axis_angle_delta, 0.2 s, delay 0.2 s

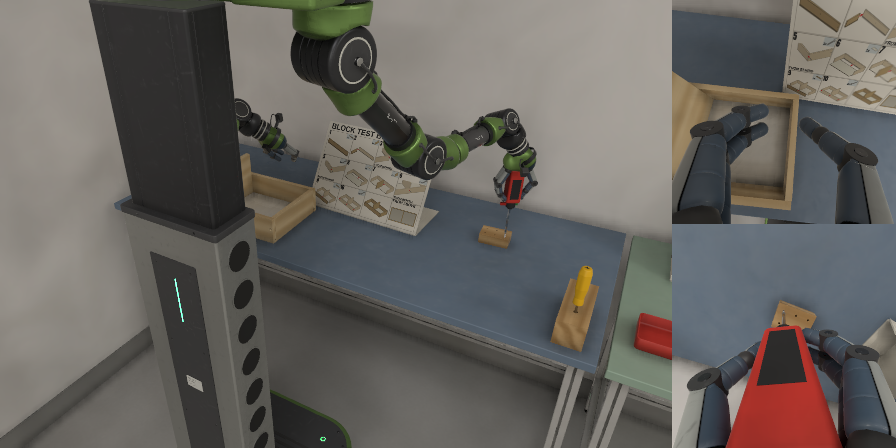R 708 -465 178, 5 3 -100, -49 87 0, 35, tips 0 -26 144, 12 26 146, -12 26 146. L 506 202 237, 66 4 -75, 4 -100 -2, 34, tips 0 26 145, 12 -25 147, -12 -25 147. Base. Camera -776 -727 905, 75 44 -50, 50 -87 -1

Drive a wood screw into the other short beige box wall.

right position: 0.0 0.0 4.8; gripper: 2.0; thumb: 0.0 4.0 -2.1; index: 0.0 -3.4 -1.5; middle: 0.0 -3.4 -1.3
left position: 0.0 0.0 0.0; gripper: 3.4; thumb: 0.0 0.0 0.0; index: 0.0 0.0 0.0; middle: 0.0 0.0 0.0
base: 0.0 0.0 0.0
